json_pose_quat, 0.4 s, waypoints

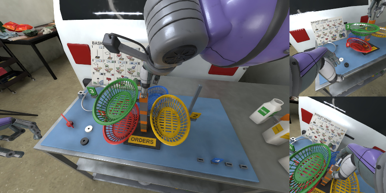R 449 -38 1054, 5 18 -98, 97 -24 1, 36, tips 15 22 124, 24 72 125, 7 72 125, -10 40 66. L 359 332 941, -15 -40 -91, -94 33 1, 38, tips 15 -21 125, 24 -74 125, 7 -73 125, -10 -40 66. Base. Head -6 44. Camera 181 -9 1276, 72 -8 -69, -11 -99 0
{"right": {"position": [0.449, -0.038, 1.054], "rotation": [0.054, -0.784, -0.614, -0.074], "gripper": 0.036, "thumb": [0.015, 0.022, 0.124], "index": [0.024, 0.072, 0.125], "middle": [0.007, 0.072, 0.125], "ring": [-0.010, 0.040, 0.066]}, "left": {"position": [0.359, 0.332, 0.941], "rotation": [0.179, 0.564, -0.797, 0.122], "gripper": 0.038, "thumb": [0.015, -0.021, 0.125], "index": [0.024, -0.074, 0.125], "middle": [0.007, -0.073, 0.125], "ring": [-0.010, -0.040, 0.066]}, "base": [0.000, 0.000, 0.000], "head": [-0.107, 0.760]}

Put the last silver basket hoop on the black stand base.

{"right": {"position": [0.428, -0.113, 1.075], "rotation": [0.105, -0.762, -0.638, -0.036], "middle": [0.006, 0.073, 0.125], "ring": [-0.010, 0.040, 0.065]}, "left": {"position": [0.481, 0.327, 0.927], "rotation": [0.095, 0.581, -0.806, 0.060], "gripper": 0.047, "thumb": [0.015, -0.016, 0.125], "index": [0.024, -0.078, 0.125], "middle": [0.007, -0.078, 0.125]}, "head": [-0.110, 0.760]}
